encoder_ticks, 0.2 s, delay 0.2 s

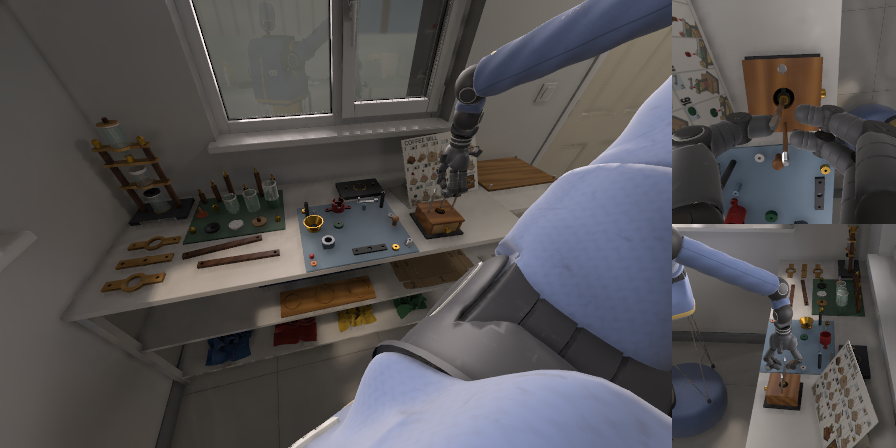R joints 10 129 -41 110 -54 23 -43, 391 -831 166, -4 -6 -100, -81 59 0, 17, tips 0 -21 159, 15 20 160, -15 18 159. Torso joints 585. Base. Camera 116 -63 629, 57 -48 -66, -65 -76 0
2157,3512,1587,3305,1431,2313,1560,17,0,-21,159,15,20,160,-15,18,159,585,0,0,2048

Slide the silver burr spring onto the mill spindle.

2159,3520,1590,3303,1427,2323,1558,18,0,-21,158,15,21,160,-15,20,160,586,0,0,2048
